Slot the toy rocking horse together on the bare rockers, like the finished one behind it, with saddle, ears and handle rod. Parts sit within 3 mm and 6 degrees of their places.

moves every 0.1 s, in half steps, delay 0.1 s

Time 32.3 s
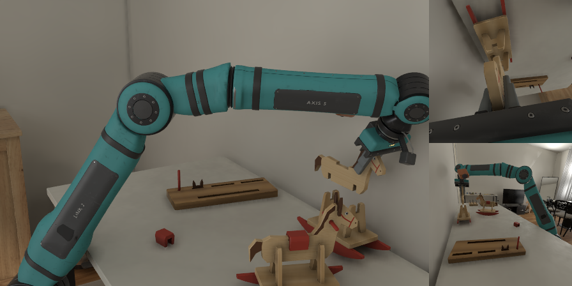C518 R588610538474584547413500452012

hold
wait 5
R496498502
hold
hold
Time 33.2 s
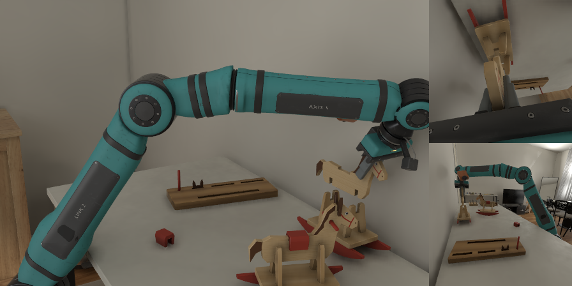C518 R589613537474585547413500451012

R496502500
R497506499
R497510499
R498514501
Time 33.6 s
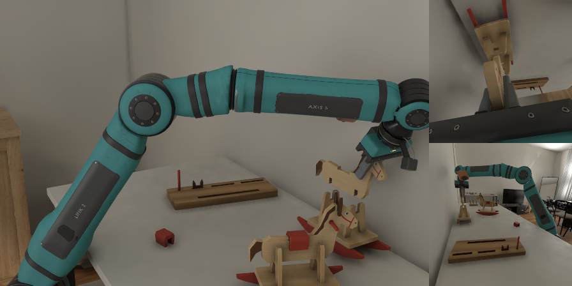C518 R589613537474585547413500451012

R498514501503500501500
R498514501
R497514499
R497514499
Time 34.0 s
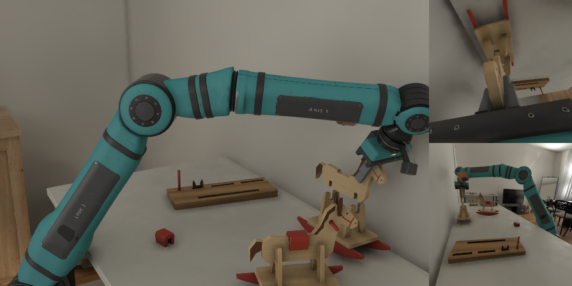C518 R589616537474584547413500451012

R496514500
R496514500
R497514499
R498512501
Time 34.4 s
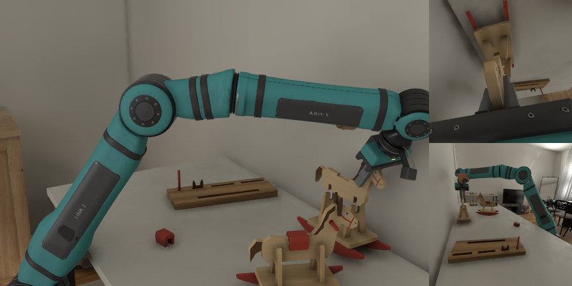C518 R589618537474584548413500451012

R498512501
R498512501
R497514499
R497514499
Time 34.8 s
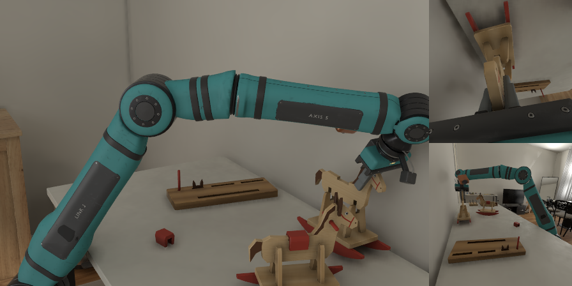C518 R589621537474584548413500451012

R497514499
R498512501
R498512501
R496512502
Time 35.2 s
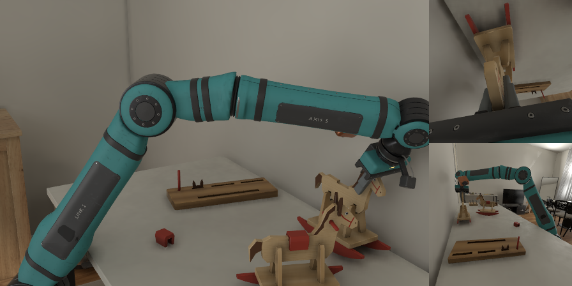C518 R589623537474584548413500451012

R496514500
R497514499
R497514499
R497512499
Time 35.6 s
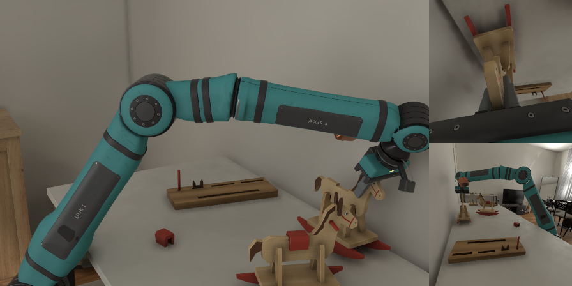C518 R589625537474584548413500451012

R497512499
R497512499
R498510501
hold
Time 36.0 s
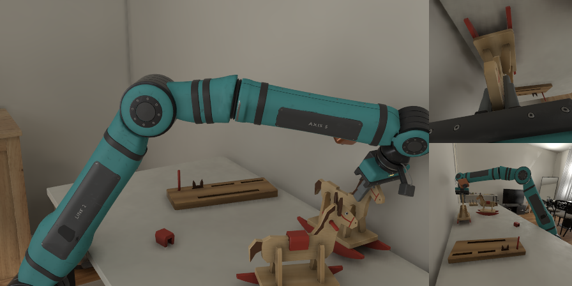C518 R589627537474584548413500451012

hold
hold
R497500499499500498516
hold
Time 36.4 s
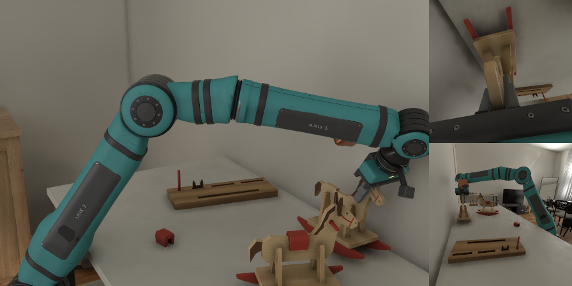C518 R589628537474584548413500451012

hold
hold
R497498499
R498488496
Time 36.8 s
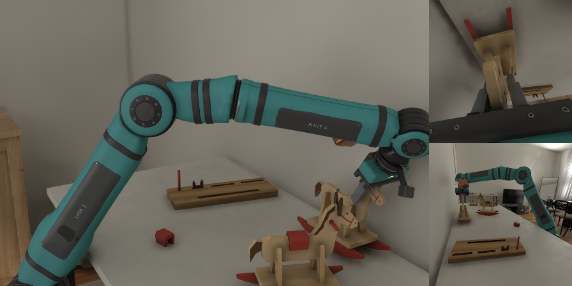C518 R589628537474584547413501451028

R501474491
R506452484
R509434479
R503428486500502500500
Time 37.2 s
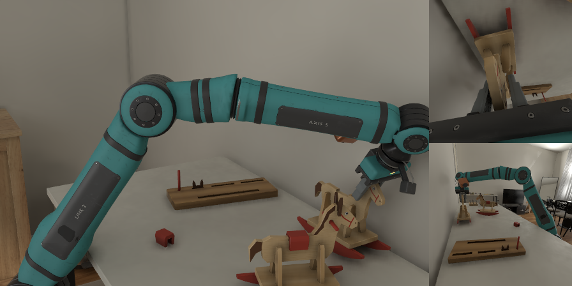C518 R590625536474584547413501451028

R490432502501506502532
R469450530501516502500
R450466556499526503500
R437484572498536501500
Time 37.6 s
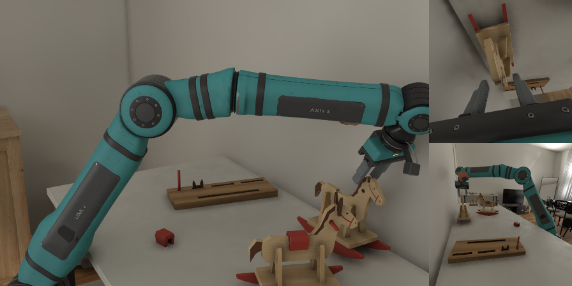C518 R590614536475584548411500454055

R431494579498544501500
R431504574498552501500
R433510569498556501500
R434512565498558501500
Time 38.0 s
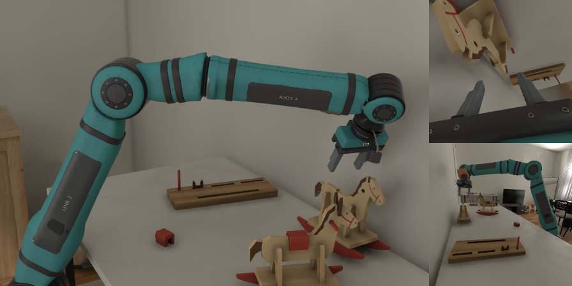C518 R579612548486584552403499476060

R434512560500558500500
R432512555501558502500
R431514553501558502500
R427514548499558503500
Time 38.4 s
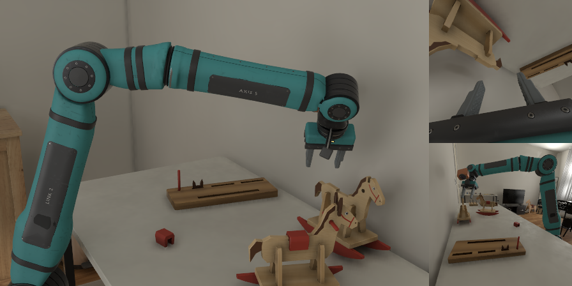C518 R570614557501585553400498506060

R425516544498558501500
R423514539498558501500
R421514533498558501500
R418514528498558501500
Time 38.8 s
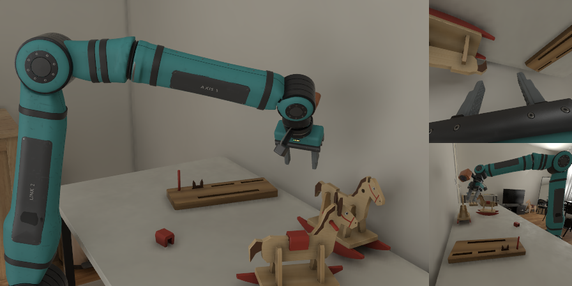C518 R557617566519585549410496543060

R417514524498558501500
R415516520498558501500
R416516516499558503500
R413516510499558503500
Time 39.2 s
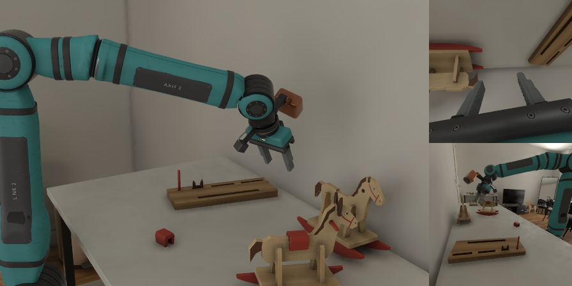C518 R545619570532586540426496567060

R413516504499560503500
R409518501496560502500
R410518498497558503500
R409518495499558503500
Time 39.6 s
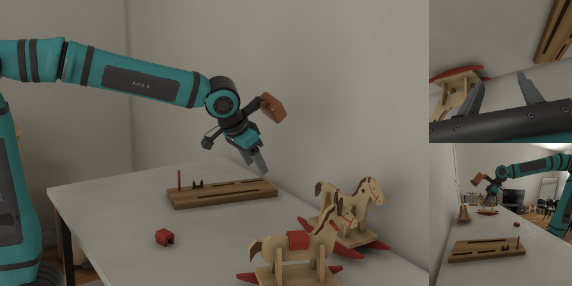C518 R529622572543587524457496590060

R409520490499558503500
R410522486499558503500
R409522484499558503500
R409522480499560503500
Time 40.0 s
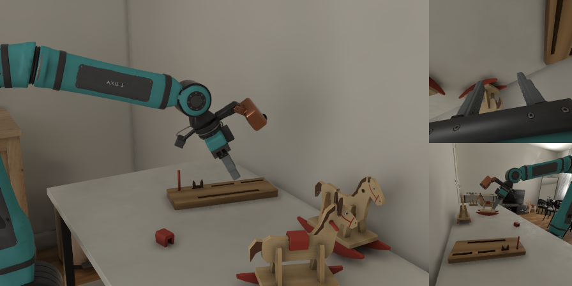C518 R514625571547588508490496599060

R408522478499560503500
R409526475497560503500
R409526473497558503500
R408528471497558503500
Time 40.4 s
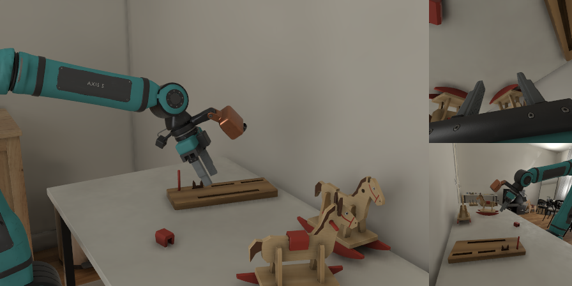C518 R499629568546588492524497597060

R404530468499558503500
R403536465499556503500
R398540463499552503500
R401546461500544504500
